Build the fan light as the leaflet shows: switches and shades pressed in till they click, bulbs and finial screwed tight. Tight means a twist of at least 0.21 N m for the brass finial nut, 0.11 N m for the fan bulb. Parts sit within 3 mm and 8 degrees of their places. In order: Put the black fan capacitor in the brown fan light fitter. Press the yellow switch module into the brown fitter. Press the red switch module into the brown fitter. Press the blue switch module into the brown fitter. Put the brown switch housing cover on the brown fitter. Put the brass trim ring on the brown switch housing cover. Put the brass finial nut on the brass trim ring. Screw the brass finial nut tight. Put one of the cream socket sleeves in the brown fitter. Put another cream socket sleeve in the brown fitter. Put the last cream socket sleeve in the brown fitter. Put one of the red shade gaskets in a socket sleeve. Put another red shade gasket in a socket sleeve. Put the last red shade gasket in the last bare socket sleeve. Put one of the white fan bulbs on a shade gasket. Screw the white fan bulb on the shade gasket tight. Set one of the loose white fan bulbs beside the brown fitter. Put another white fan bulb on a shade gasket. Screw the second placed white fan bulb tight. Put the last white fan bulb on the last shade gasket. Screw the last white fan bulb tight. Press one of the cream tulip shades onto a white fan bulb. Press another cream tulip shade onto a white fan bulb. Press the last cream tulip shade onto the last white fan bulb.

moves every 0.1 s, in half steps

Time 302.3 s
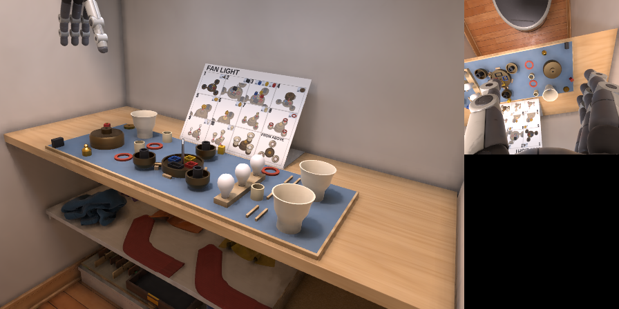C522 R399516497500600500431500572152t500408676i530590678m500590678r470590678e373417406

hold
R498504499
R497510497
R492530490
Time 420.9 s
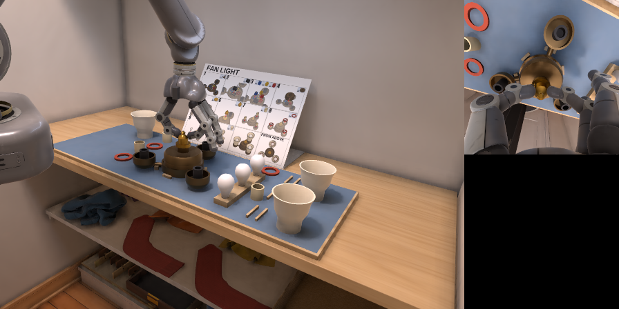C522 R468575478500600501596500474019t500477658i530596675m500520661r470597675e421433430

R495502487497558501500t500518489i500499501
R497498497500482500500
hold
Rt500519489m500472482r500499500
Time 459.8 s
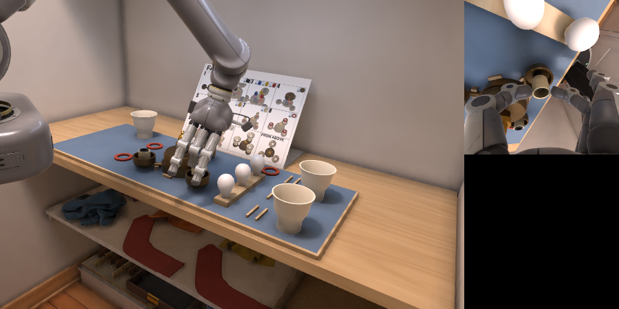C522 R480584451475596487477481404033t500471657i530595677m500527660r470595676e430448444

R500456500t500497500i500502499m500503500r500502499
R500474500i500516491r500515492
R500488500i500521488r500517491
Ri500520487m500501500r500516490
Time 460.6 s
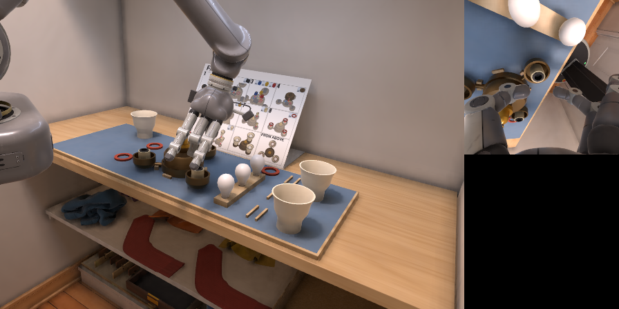C522 R480577451475596487477481404042t500466658i530624658m500532660r470621660e427444441

R500484500500498500500m500504501r500504496
R497466507500494500500
R489450519501488498500
R469450548503470495500r500505496
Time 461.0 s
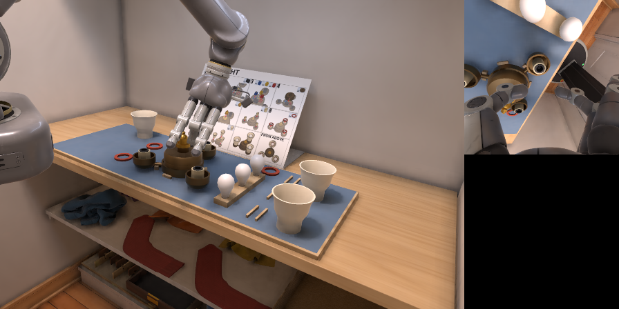C522 R479569454477596486485482403048t500463658i530625657m500535661r470622660e424440439

R449460578505450494500
R432476610508430493500r500503497
R422492627511418490500
R415500633513414491500
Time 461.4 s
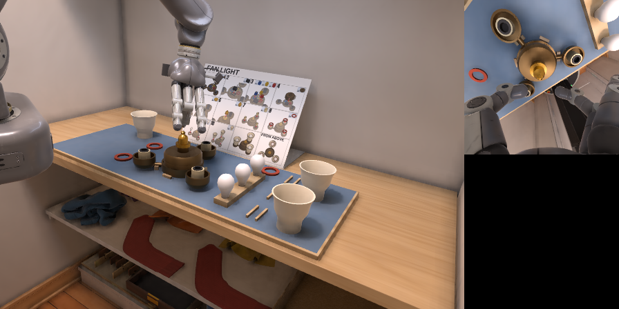C522 R466565476490598484530488406048t500463658i530625657m500535661r470625656e411436438

R415502633516412494500
R417514632519414498500
R421530629518416499500
R431554611514428502500r500499501
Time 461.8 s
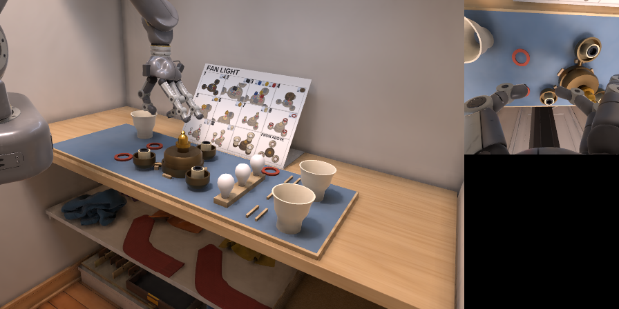C522 R445569508501600494587496451048t500463658i530625657m500535661r470625656e405439443

R446574589514444504500
R468586556510464502500
R486586525505484503500
R497576507504496502500
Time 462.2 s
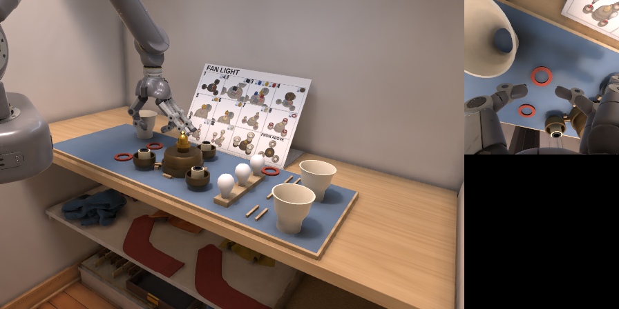C522 R438587519500600498596499473048t500463658i530625657m500535661r470624657e406451453

R503562499
R503538497
R502518496
R501506498
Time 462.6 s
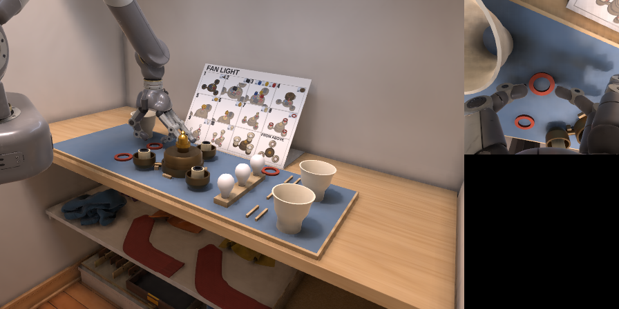C522 R438595519500600499596500472048t500463658i530625657m500535661r470624657e408456456

R501502498502500501500
hold
hold
hold
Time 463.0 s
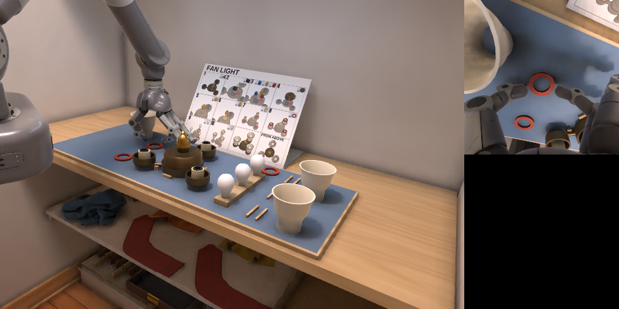C522 R438595519500600500596500472048t500463658i530625657m500535661r470624657e408456456

R501510498
R501518498
R501520498
R500516500
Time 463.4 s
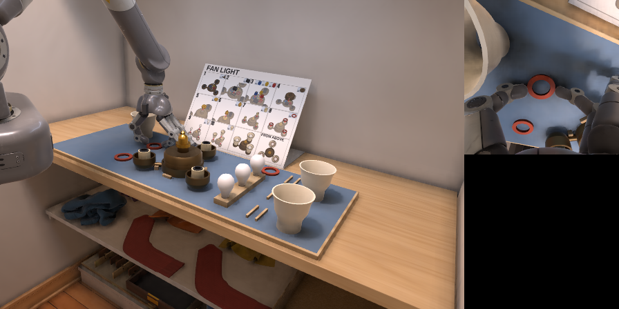C522 R438599519500600500596500472048t500463658i530625657m500535661r470624657e409457457

R500512500
R500506500
hold
Rm500501500
hold
hold
Rm500495500
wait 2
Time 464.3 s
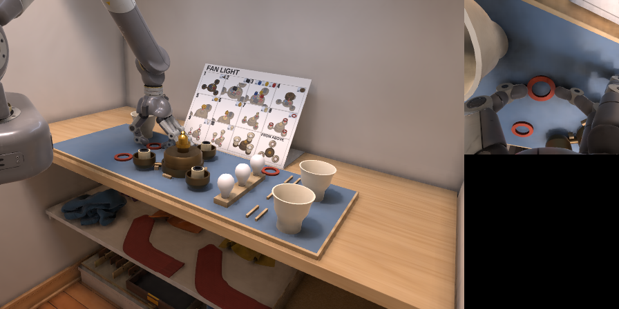C522 R438599519500600500596500472048t500463658i530625657m500534660r470624657e409458458

Rt500502500m500499499r500499501
Ri500497503m500499499r500495504
Rt500503499i500496504m500498499r500494505
Rt500502499i500495504r500494505
